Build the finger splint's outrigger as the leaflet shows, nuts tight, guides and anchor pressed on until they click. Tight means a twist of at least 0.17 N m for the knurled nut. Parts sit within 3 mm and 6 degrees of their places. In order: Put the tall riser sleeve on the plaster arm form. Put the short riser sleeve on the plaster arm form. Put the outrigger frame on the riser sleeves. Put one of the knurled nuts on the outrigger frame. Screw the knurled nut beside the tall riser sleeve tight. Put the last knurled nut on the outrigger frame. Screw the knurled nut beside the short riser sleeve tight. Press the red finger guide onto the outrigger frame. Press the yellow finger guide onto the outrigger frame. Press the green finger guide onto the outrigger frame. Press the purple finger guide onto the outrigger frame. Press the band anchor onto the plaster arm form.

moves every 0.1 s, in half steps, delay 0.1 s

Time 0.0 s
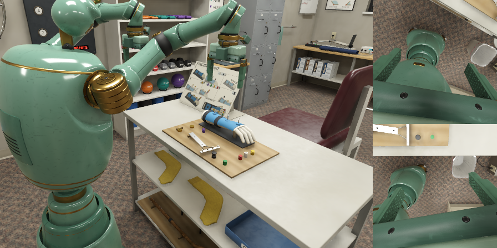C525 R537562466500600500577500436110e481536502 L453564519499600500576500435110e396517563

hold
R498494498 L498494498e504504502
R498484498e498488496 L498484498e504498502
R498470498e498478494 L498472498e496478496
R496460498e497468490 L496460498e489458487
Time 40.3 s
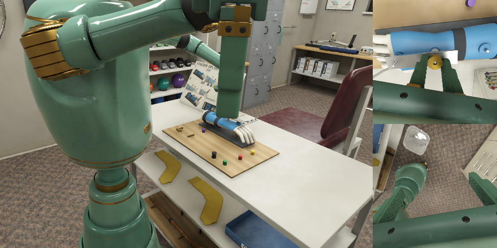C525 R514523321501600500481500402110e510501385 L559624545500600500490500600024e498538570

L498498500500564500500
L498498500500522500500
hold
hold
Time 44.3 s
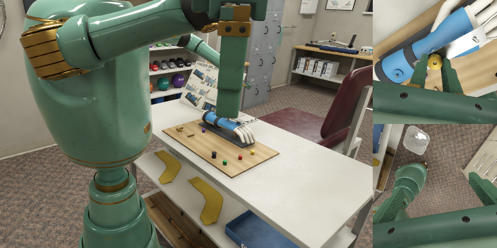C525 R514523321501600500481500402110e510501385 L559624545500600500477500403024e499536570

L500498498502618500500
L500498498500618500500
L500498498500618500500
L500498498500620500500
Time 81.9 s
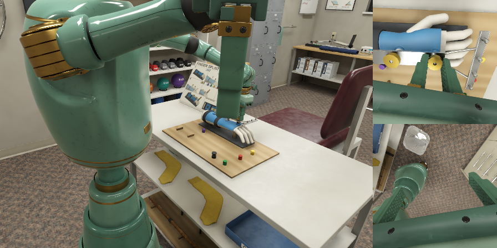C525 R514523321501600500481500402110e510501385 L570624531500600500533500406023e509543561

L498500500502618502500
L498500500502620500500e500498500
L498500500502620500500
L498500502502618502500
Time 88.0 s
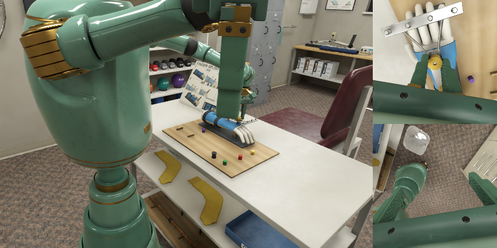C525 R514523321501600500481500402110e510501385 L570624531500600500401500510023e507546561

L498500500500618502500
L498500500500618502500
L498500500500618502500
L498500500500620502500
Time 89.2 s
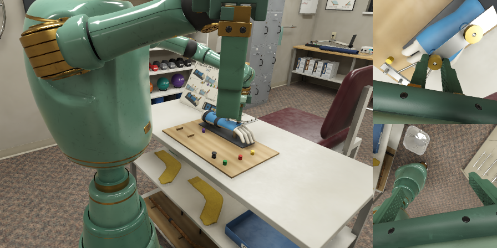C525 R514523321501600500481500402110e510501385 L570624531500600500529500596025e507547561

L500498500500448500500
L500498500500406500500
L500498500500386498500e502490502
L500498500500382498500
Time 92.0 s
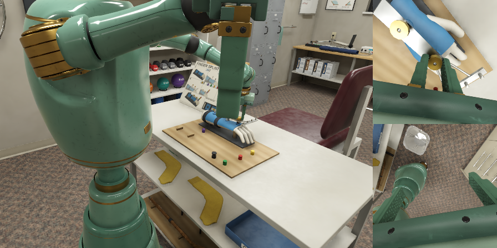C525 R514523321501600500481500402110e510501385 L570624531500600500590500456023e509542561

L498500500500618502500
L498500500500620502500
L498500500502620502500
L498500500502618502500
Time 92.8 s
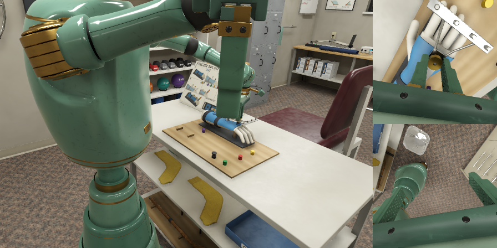C525 R514523321501600500481500402110e510501385 L570624531500600500438500421023e508544561

L498500500500620502500
L498500502502618502500
L498500500502618502500
L498500500500618500500
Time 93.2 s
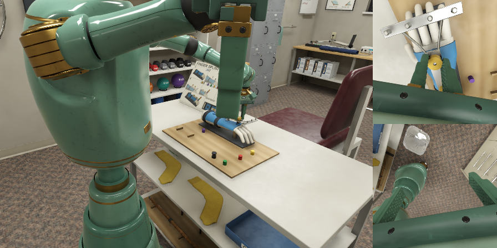C525 R514523321501600500481500402110e510501385 L570624531500600500400500499023e508545561

L498500500500620502500
L498500500500620502500
L498500500500618502500
L498500500502618502500e502498500
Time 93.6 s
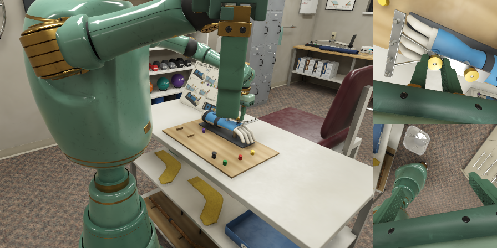C525 R514523321501600500481500402110e510501385 L569624531500600500437500577023e507546561

L498500500502618500500
L498500500500610502500
L498498500500570502500
hold
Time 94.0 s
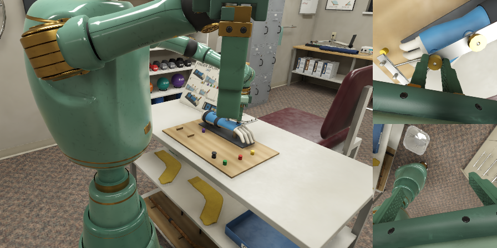C525 R514523321501600500481500402110e510501385 L569624531500600500518500598023e507547561

L498498500500504500500
hold
hold
L498498500500498500512
L498498500500490500500
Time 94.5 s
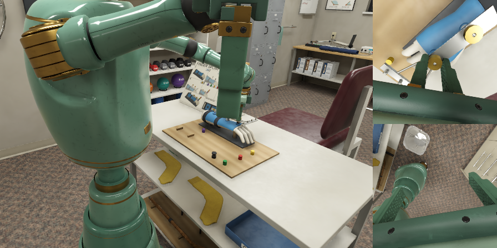C525 R514523321501600500481500402110e510501385 L569624531500600500529500596023e507547561

L498498500500448500500
L500498500500404498500
L500500502500386498500
L500500500500382500500
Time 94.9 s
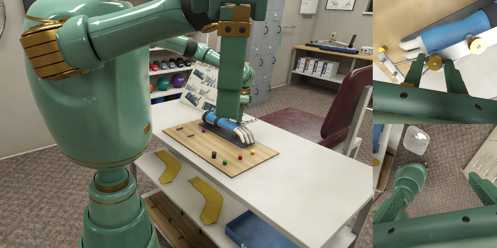C525 R514523321501600500481500402110e510501385 L569624531500600500492500600035e507547561

L500498500500380500500
L500498500500382498500
L498500500500382498500e504490500
L498500500500382500500
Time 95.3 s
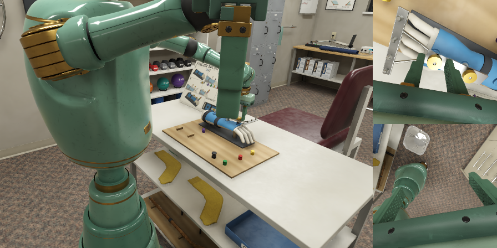C525 R514523321501600500481500402110e510501385 L569624531500600500417500556035e507546561

L500498500500382500500
L500500500500382498500
L500498500500380498500
L500498500498380498500
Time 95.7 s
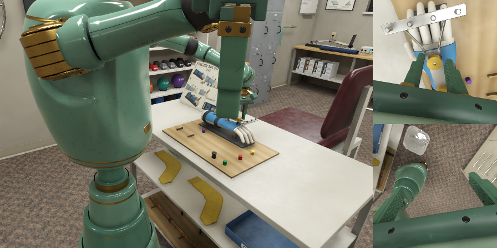C525 R514523321501600500481500402110e510501385 L569624531500600500404500471035e508545561

L500498500498382500500
L498500500500382500500
L498500500500382500500e502492500
L498500500500382498500
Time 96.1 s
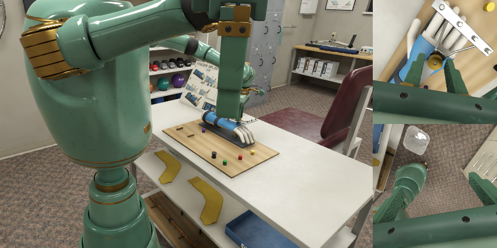C525 R514523321501600500481500402110e510501385 L570624531500600500463500407035e508544561

L500498500500382498500
L498498500498382500500
L500498500498382500500
L500500500500380498500e502492500
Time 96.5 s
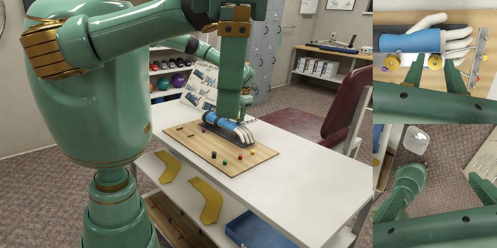C525 R514523321501600500481500402110e510501385 L569624531500600500549500413035e509543561

L498500500500380498500
L498498500500390498479
L500498500500434500500
L500498500500486500500
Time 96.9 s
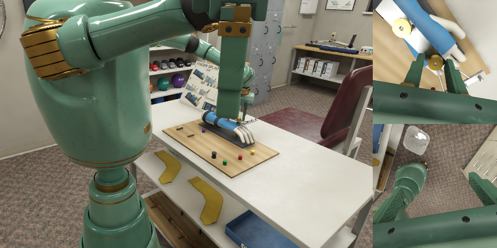C525 R514523321501600500481500402110e510501385 L569624531500600500598500481035e509542561

L498500500500546500500
L498500500500594500500
L498500500500616502500
L498500500500620502500e500500500
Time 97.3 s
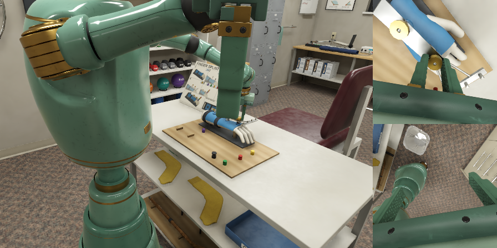C525 R514523321501600500481500402110e510501385 L570624531500600500590500457023e509542561

L498500500500618502500
L498500500502618502500
L498500500502620502500
L498500500502620502500
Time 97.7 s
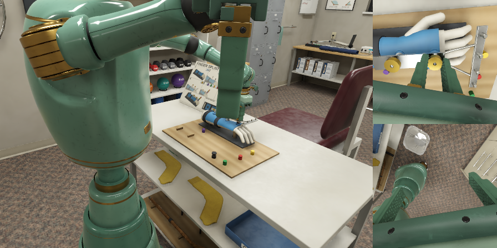C525 R514523321501600500481500402110e510501385 L570624531501600500523500403023e508543561

L498500500502618502500
L498500502502618502500
L498498502502618502500
L498498502502618500500e500498500
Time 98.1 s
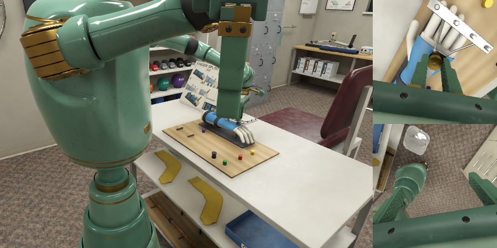C525 R514523321501600500481500402110e510501385 L570624531500600500438500421023e508544561

L498498500502618500500
L498500502502618500500
L498500502500620502500
L498500502502620502500
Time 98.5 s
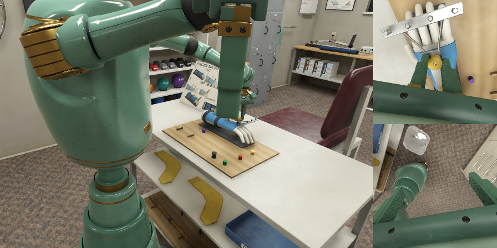C525 R514523321501600500481500402110e510501385 L569624531500600500400500499023e508545561

L498500502502618500500
L498498502500618500500
L498498502500618502500
L498500502502618502500
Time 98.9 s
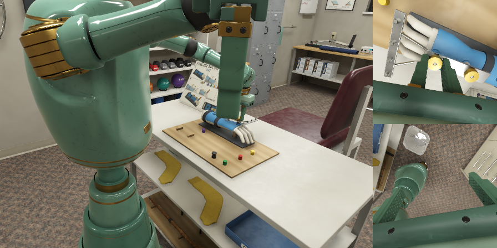C525 R514523321501600500481500402110e510501385 L569624531500600499436501577023e507546561

L500498500502620500500e504500498
L498498500502612500500
L498498502502568500500
L498498502500524500500
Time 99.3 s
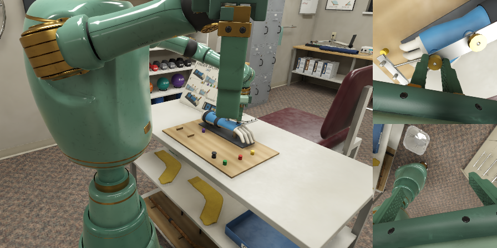C525 R514523321501600500481500402110e510501385 L569624531500600500518500598023e507547561

hold
hold
L500498500500498500512
L500498500500490500500
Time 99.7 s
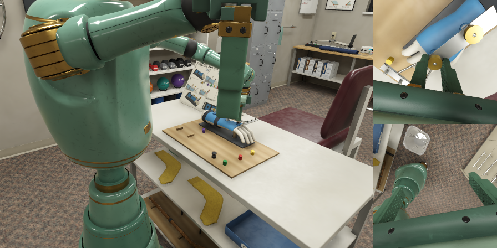C525 R514523321501600500481500402110e510501385 L569624531500600500529500596023e507547561

L498498500500448500500
L498500500500404500500
L500500500500384500500
L500500500500382500500
